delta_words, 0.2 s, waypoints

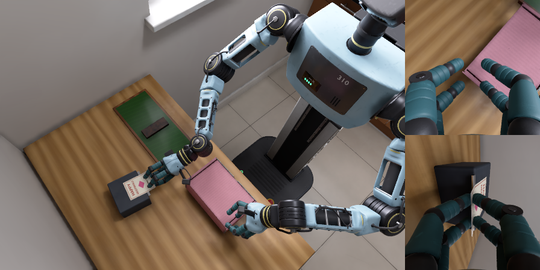R -143 998 335, -81 37 -46, -32 -93 -18, 0, tips 18 -5 131, 19 7 132, -19 7 130, -19 -6 130. L 140 934 188, -57 82 10, 16 0 99, 22, tips 18 19 132, 19 -19 131, -19 -19 131, -19 19 131. Base. Camera 1079, 4 89 46, 100 -4 0

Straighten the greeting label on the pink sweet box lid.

R right 30 up 30 away 20 tipaway 0t500509496i500485492m500489494r500510494 L right 1 up 1 away 1 tipaway 0 close 1t500499500m500501500r500498500 B500500499
